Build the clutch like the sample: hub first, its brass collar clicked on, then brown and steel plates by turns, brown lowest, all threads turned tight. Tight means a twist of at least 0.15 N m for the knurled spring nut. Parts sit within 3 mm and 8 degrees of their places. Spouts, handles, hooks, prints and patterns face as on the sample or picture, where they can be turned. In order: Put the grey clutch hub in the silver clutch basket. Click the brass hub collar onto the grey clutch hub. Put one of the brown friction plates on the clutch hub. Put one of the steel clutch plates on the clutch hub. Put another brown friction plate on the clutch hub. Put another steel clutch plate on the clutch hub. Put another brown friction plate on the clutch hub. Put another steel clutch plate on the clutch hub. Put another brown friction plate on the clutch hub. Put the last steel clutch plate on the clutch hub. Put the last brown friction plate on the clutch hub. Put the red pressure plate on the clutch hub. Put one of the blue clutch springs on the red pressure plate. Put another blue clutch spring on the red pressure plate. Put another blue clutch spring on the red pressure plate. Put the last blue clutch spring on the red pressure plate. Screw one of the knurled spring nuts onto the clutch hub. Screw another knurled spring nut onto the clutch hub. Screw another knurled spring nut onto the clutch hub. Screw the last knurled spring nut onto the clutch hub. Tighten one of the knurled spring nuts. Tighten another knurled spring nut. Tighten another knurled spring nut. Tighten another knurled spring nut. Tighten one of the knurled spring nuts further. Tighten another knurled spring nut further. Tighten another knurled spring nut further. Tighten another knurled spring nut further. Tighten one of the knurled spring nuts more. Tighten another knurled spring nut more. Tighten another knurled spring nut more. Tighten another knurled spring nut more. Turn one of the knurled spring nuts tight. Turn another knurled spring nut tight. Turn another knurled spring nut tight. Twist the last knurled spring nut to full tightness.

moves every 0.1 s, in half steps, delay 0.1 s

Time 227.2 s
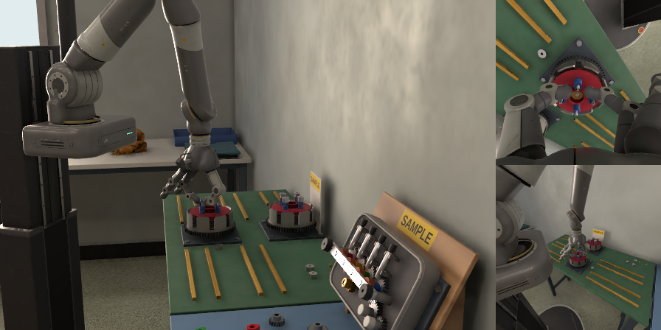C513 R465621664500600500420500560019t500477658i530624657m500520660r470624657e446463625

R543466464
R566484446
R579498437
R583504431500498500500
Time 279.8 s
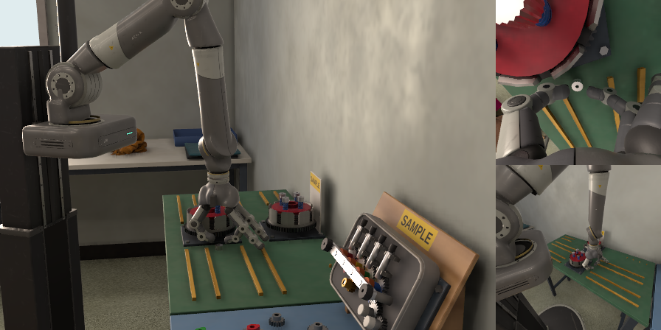C513 R479644641500600500598500478027t500473658i530624657m500524660r470622659e461477634

R500510500
R500504500
hold
hold
hold
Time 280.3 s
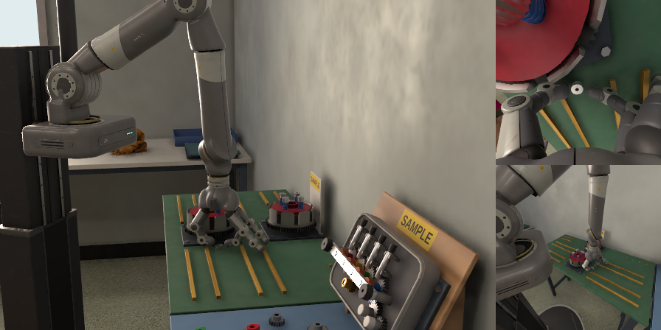C513 R479646641500600500598500478027t500473658i530624657m500524660r470622659e463479635

hold
Rt500508500m500492500r500502498
Rt500501500m500499500
Rt500503499i500495505m500496498r500499500
Rt500503500i500501500m500495500r500503497
Ri500501499m500496501
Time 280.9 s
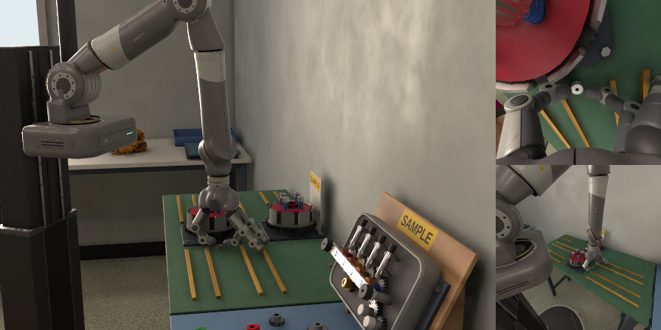C513 R479646641500600500598500478021t500477658i530624658m500521659r470620661e463479635

Rt500503500m500497501
Rt500504500m500497500
Rt500500499i500502498m500498499
Rt500501498i500499500m500495497r500501499
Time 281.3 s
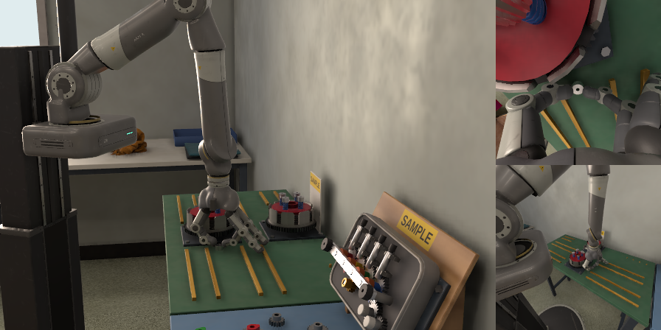C513 R479646641500600500598500478014t500479658i530622660m500517660r470620661e463479635

Ri500496504r500497503
Rt500503499i500494505m500495498r500495504
Ri500494505r500495504
Ri500493505r500495503
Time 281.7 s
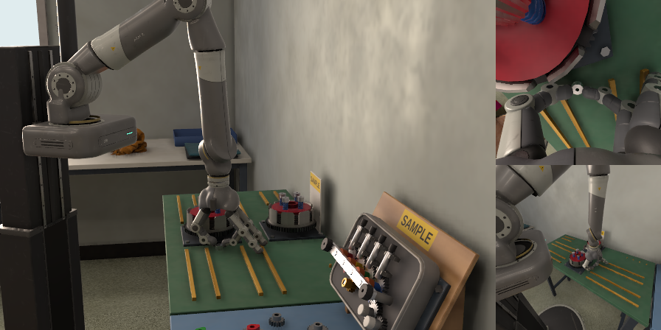C513 R479646641500600500598500478014t500479658i530619662m500516659r470617664e463479636

Rr500496503
Ri500494504r500496503
R498498500i500492505r500495503
R498488500r500498501
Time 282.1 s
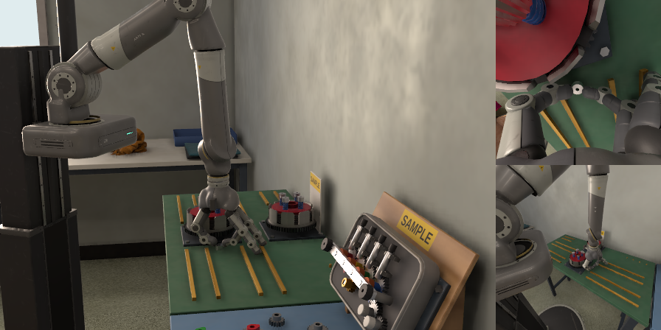C513 R479645641501600500598499478014t500479658i530616664m500516660r470612667e463479636

R498478500500502502500i500492505e484484475
R498470502500504502500i500492505r500497502e480478474
R496458504500508500500i500492505e470466476
R495440510500514500500
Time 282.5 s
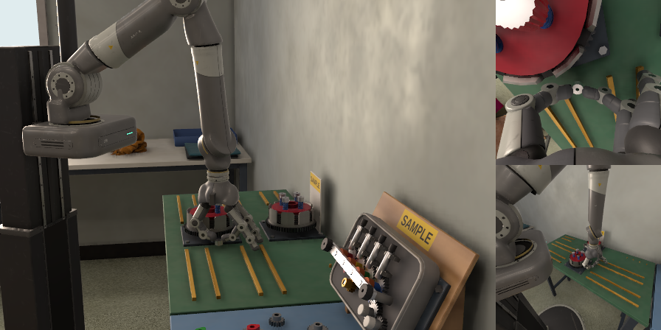C513 R479641641500600500597500477014t500479658i530607670m500516660r470609669e459475633

R486426521500520500500
R477418536500526500500
R468420551500528502500
R463428559500526502500
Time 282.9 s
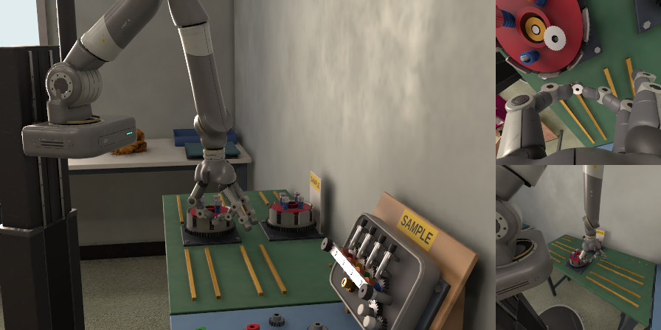C513 R476625646501600500593499462014t500479658i530601674m500516660r470605672e448462632

R463442559500524502500
R466460555502522502500
R476480544502518500500
R484500527500510500500
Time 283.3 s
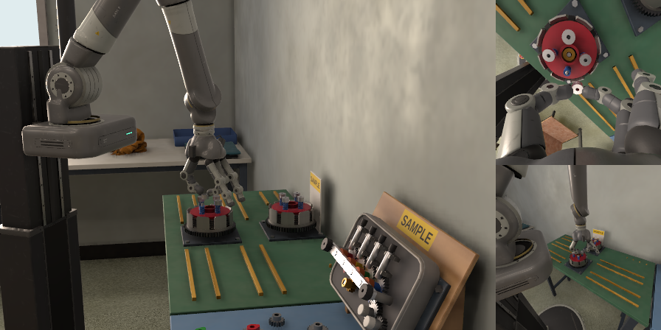C513 R468612659500600500584499445014t500479658i530601674m500516660r470605672e435451640

R493508515500506502500
hold
hold
hold
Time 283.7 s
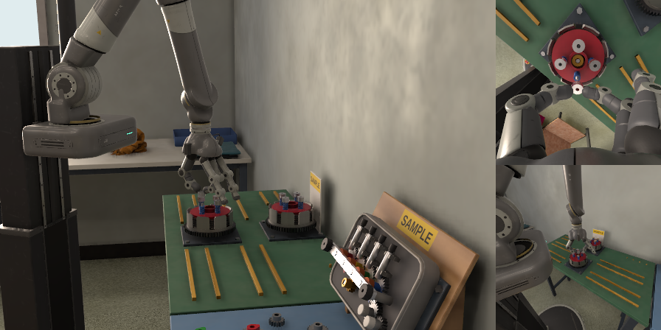C513 R466612663500600499580500440014t500479658i530601674m500516660r470605672e435451644

hold
hold
hold
R498500500
hold
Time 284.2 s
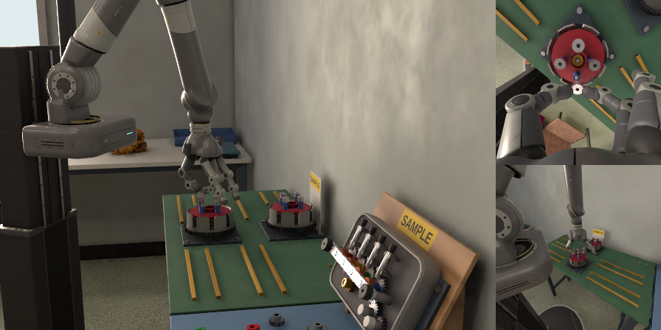C513 R466612663500600500580500440014t500479658i530601674m500516660r470605672e435451643

R500500500
hold
R500502500
R500508502
R500514504
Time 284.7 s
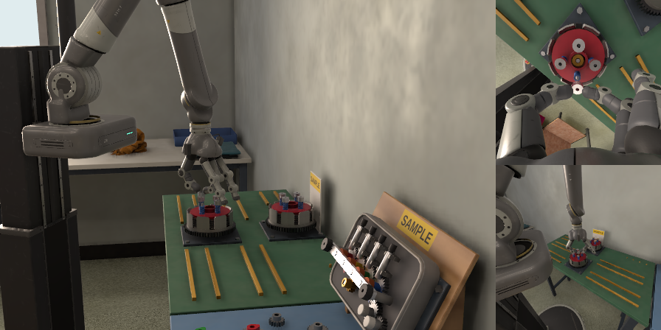C513 R465613663500600500580500440014t500479658i530601674m500516660r470605672e436451643

R500516504
R500514504
R500512502
R500510502
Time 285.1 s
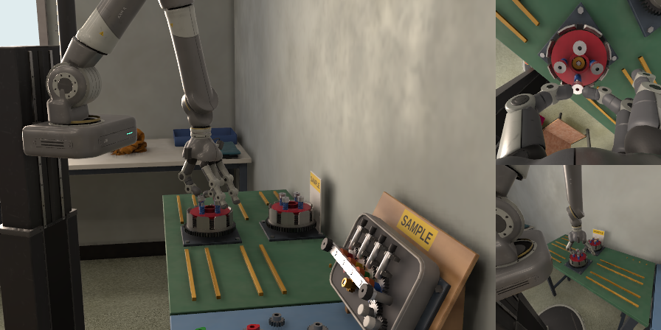C513 R466616664500600500580500440014t500479658i530601674m500516660r470605672e439453646

hold
hold
hold
hold
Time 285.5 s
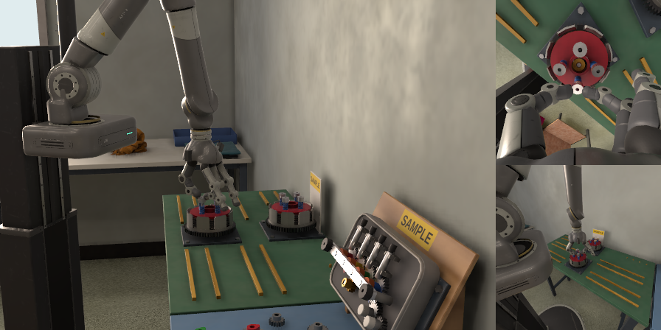C513 R466617664500600500580500441014t500479658i530601674m500516660r470605672e440454647

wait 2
R500502498
R500506498
R502508500
R500510500
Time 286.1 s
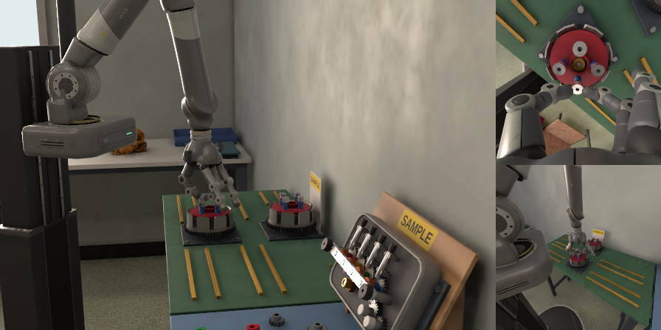C513 R466618664500600500580500440014t500479658i530601674m500516660r470605672e441454647

R500508500
R500504500
Rt500503498i500499500m500495498
hold
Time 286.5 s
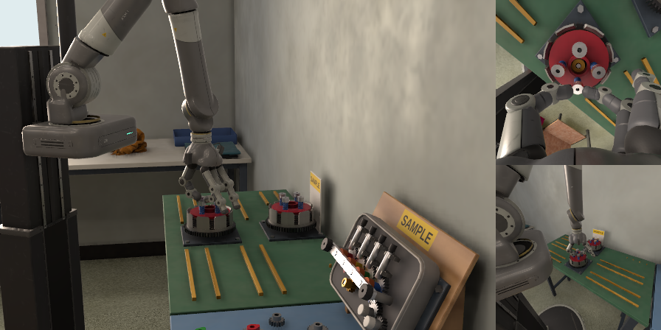C513 R466619664500600500580500440014t500479658i530601674m500517660r470605672e442455648

hold
R500502500500522500500
R500502500500548500500
R500500500500570500500
R500500500500586500500
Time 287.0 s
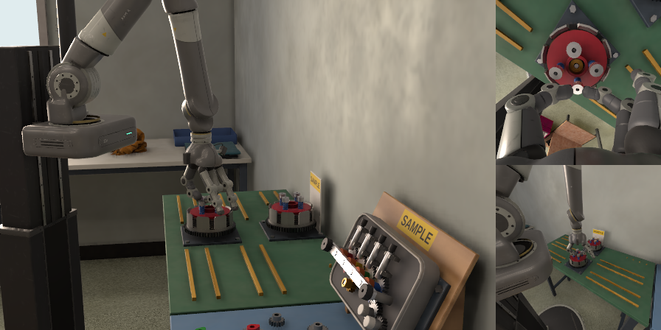C513 R466619664500600500569500427014t500479658i530600674m500516660r470605672e442455649

R500500498500590500500e497500516
R500500498500590500500
R500500498500592500500
R500500498500590498500
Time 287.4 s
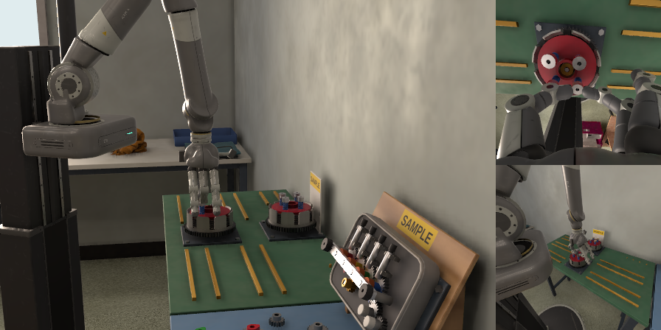C513 R466619663500600500517500401014t500479658i530600674m500516660r470605672e441455654

R500500500500590498500
R500500500500590500500
R500500498502590500500
R500500498500588500500
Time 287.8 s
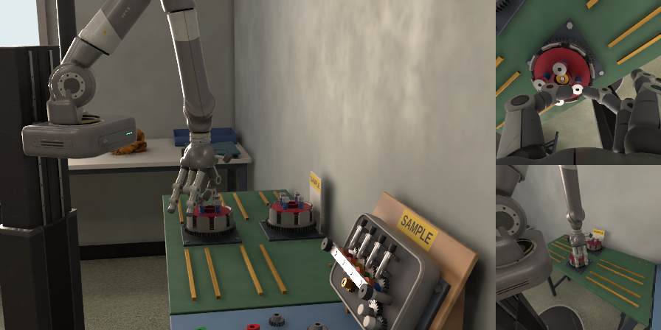C513 R465619663500600500441500419014t500479658i530600674m500516660r470605672e440455659

R500500498500588500500e499502516
R500500500500590500500
R500500498500590500500
R500500498500588500500
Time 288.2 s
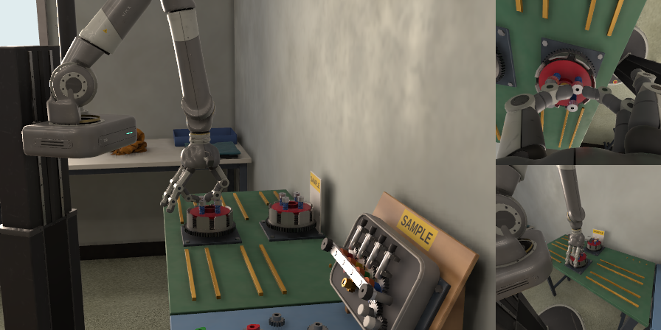C513 R465619663500600500403500476014t500479658i530600674m500516660r470605672e439455663

R500502500500586500500
R500502500500582500500
R500500500500572500500
R500502500500558500500
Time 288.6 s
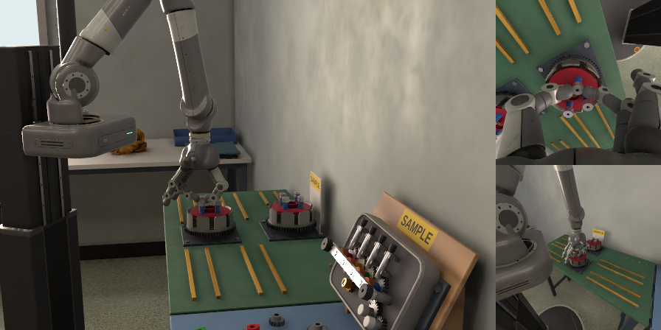C513 R465619663500600500409500542014t500479658i530600674m500517660r470605672e438455671

R500502500500534500500e490512545
R500500498500512500500
hold
hold
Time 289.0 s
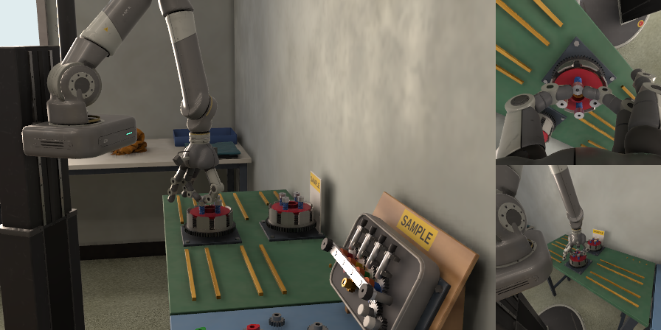C513 R465619664500600500426500567014t500479658i530600674m500517660r470605672e435457680

Rt500502499m500497499
Rt500501500m500499500
Rt500499500m500501500
Rt500497500m500503500
R500502500t500495500m500504500
Rt500497500i500503498m500504500r500502498
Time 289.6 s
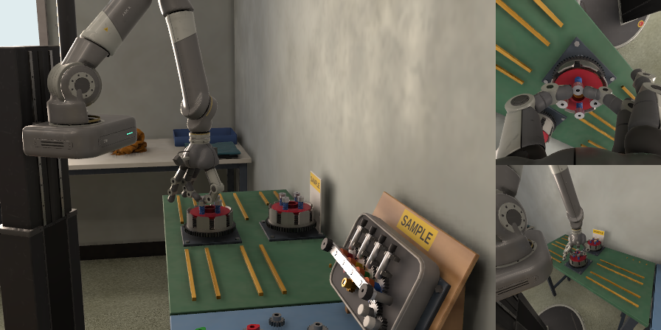C513 R465619663500600500425500567016t500478658i530600674m500518660r470605672e435457679

Ri500514492r500511493
Ri500516490r500513491
Ri500515490r500512491
Ri500512491r500508493
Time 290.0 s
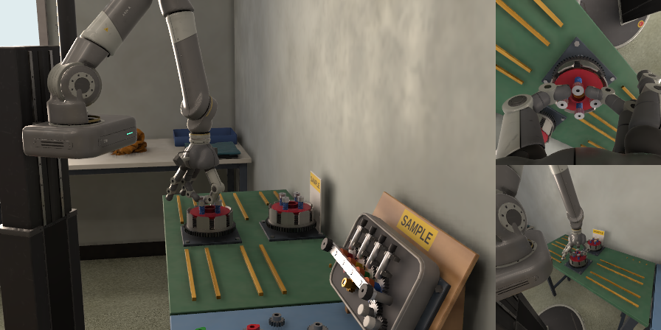C513 R465620663500600500425500566023t500476658i530611667m500522660r470615665e436457680

Ri500508493r500509492
Ri500505496r500508493
Rr500505496
R500496500r500505496
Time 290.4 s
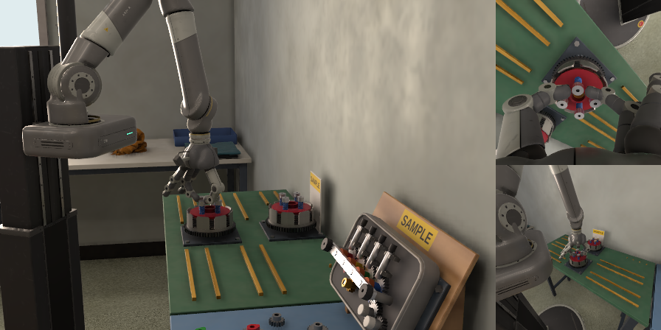C513 R465620663500600500425500566023t500475658i530622659m500522660r470620661e436457679

R500490500r500502498
R500480500
R500468500r500502498
R500466500
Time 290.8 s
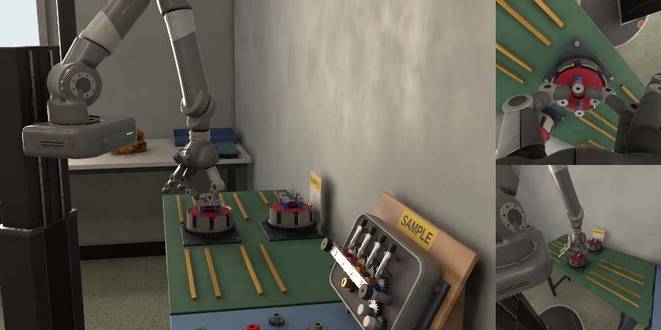C513 R465617663500600500425500566023t500475658i530624657m500522660r470623659e433456681

R498474500
R500484500e480496520
Re491500513
R500498500
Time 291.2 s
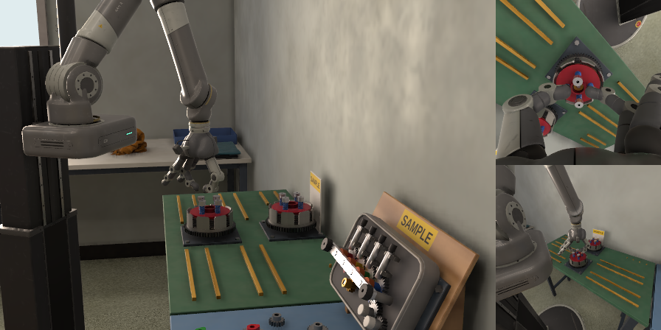C513 R465611664500600500425500566023t500475658i530624657m500522660r470623659e426454687

hold
hold
Rt500499502m500502501
Rt500488512m500513511
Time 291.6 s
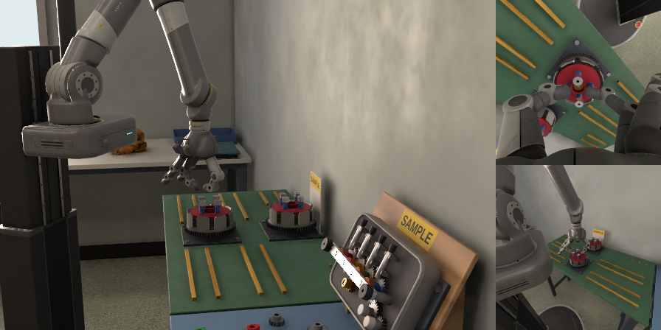C513 R465611664500600500425500566023t500475658i530624657m500522660r470623659e425454687

Rt500464521m500537519
Rt500447518m500556516
Rt500446506m500552506
Rt500467499m500533498
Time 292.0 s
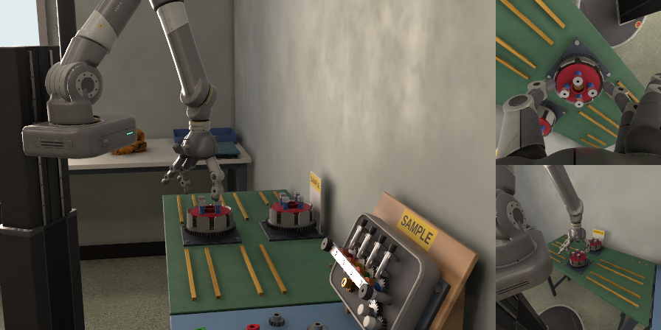C513 R465611664500600500425500566111t500435680i530624657m500569681r470623659e425454687

Rt500481496
Rm500504499
hold
R500500500500494500500t500505499m500493500r500502498
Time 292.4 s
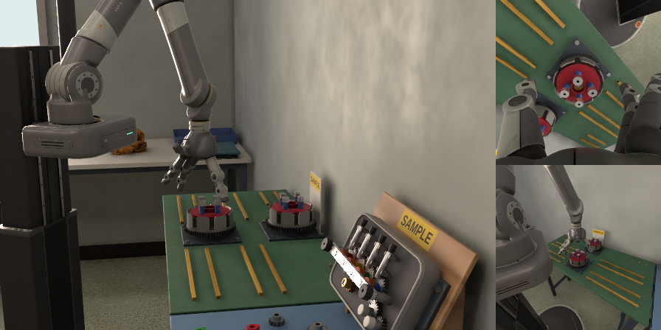C513 R465611664500600500425500566152t500408676i530624657m500591678r470623659e425454687

R500500500500484500500t500511500m500488500e501504508
R502500500500470500500t500510499m500489499e497508516
R502502504500450500500t500509499m500490499e499506512
R502502506500434500500t500508499m500489499
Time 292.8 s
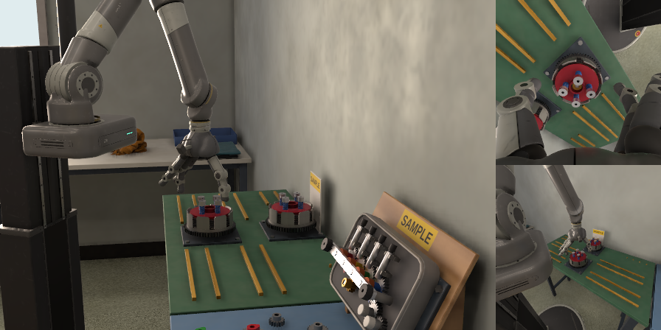C513 R465611664500600500414500552136t500419676i530624657m500578678r470622659e425455689

R504500506500420500500t500507500m500488500
R506500505500410500500t500507500m500487500
R507500507500406500500t500507500m500487501
R505500508500406500500t500508499m500487500
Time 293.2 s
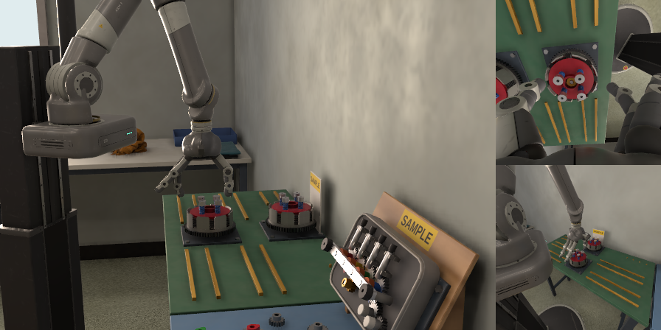C513 R466611665500600500401500490112t500427676i530624657m500563678r470622659e426454684

R505500508500406500500t500508500m500488500
R504500506500408500500t500508500m500488500
R504500506500408500500t500509500m500488500
R505500508500406500500t500510500m500488500
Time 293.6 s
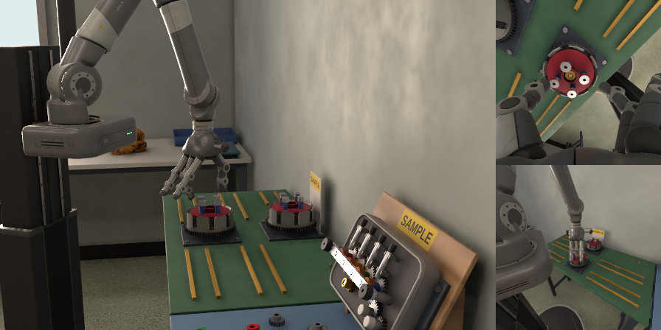C513 R467611666500600500426500432091t500435676i530624657m500549678r470622659e429452677

R505500508500408500500t500510500m500488500
R504500506500408500500t500510500m500488500
R504500506500408500500t500510500m500488500
R505500508500408500500t500511500m500490500
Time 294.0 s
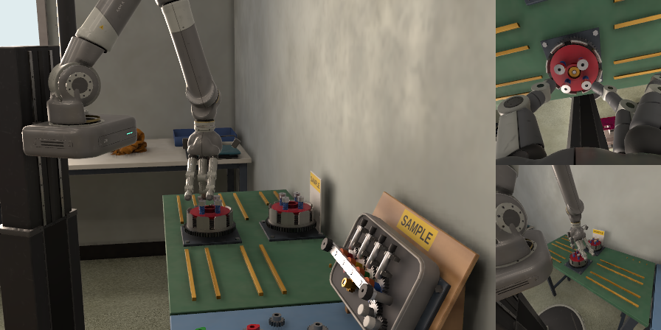C513 R468612668500600499499499400063t500447676i530624657m500533678r470622659e430451671

R507500507500406500500t500512500m500495500
R506500505500406502500t500512500m500496500
R504500506500408502500t500512500m500498500
R502502506500408500500t500513500
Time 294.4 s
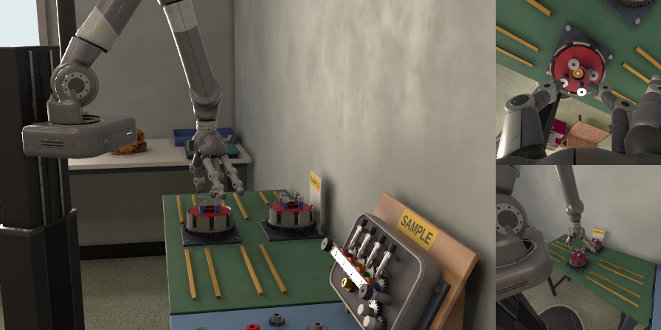C513 R470612670500600500566500425042t500460676i530624657m500525678r470622659e432451666

R505500508500406500500t500502499m500498499
R505500508500408500500t500503499i500498501m500494498r500501499
R504500506500408500500t500506500i500500499m500501500r500503497
R504502506500406500500t500505500m500502501r500503497
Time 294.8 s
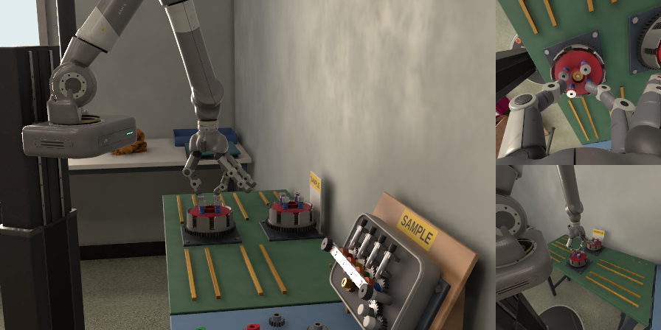C513 R471612671500600500599500489031t500467676i530622660m500522677r470622660e434451661

R504502506500406500500t500505500
R504500506500408502500t500501500i500505496m500498500r500503497
R505500508500408502500t500502500i500503497m500501500r500505496
R505500508500408500500i500503497m500501500
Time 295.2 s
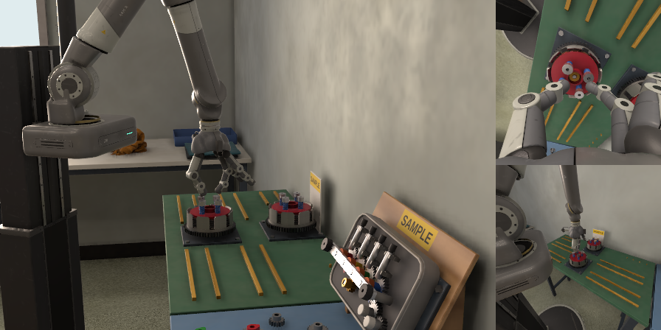C513 R472612673500600500582500558028t500472676i530620661m500523678r470621660e437452655

R504500506500406500500i500505496m500501500r500503497
R504500506500406500500i500505496
R506502505500408500500
R505502508500408500500i500503497
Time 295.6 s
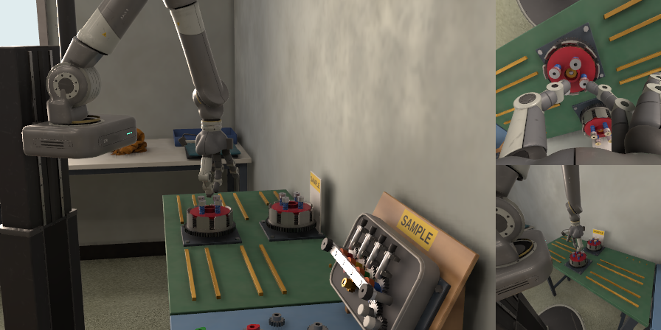C513 R473612674500600500522500598028t500473676i530622659m500524678r470625657e439453648

R505500508500406500500
R504500506500406500500
R504502506500406500500
R505502508500412500500
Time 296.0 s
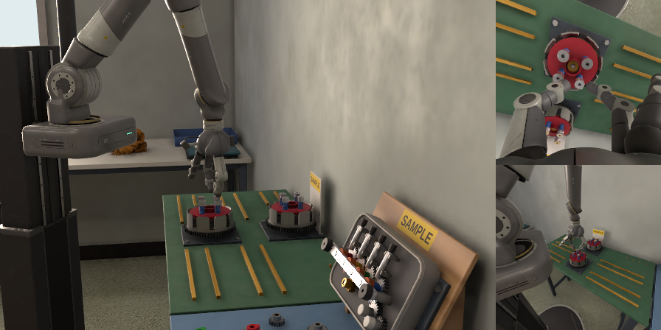C513 R474612676500600500451500587028t500473676i530624657m500524678r470625657e442456642

R505500508500422500500
R504500504500438500500
R502500502500456500500
R500500502500474500500
